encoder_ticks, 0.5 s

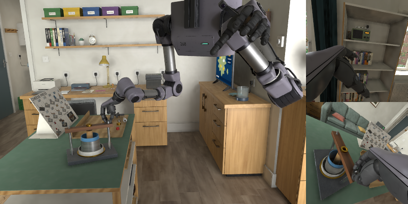R joints -16 1 114 -37 -85 75, 328 -379 185, 5 -3 -100, 26 -97 4, 12, tips 15 34 123, 22 61 125, 5 61 125, -12 42 57, -28 39 51. L joints 19 38 126 2 -74 80, 566 430 598, 79 -15 -59, -46 -78 -42, 96, tips 15 12 123, 26 -105 124, 5 -106 125, -16 -106 122, -40 -102 103. Torso joints 803. Base. Camera 1095 722 607, -69 -68 -24, -70 71 -2
1861,2056,3345,1629,1081,2903,12,15,34,123,22,61,125,5,61,125,-12,42,57,-28,39,51,2265,2476,3487,2068,1203,2961,96,15,12,123,26,-105,124,5,-106,125,-16,-106,122,-40,-102,103,803,0,0,2048

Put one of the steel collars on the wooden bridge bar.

1859,2057,3342,1629,1085,2907,16,15,32,123,22,64,125,5,63,125,-11,41,57,-27,39,51,2265,2476,3487,2068,1203,2961,96,15,12,123,26,-105,124,5,-106,125,-16,-106,122,-40,-102,103,803,0,0,2048
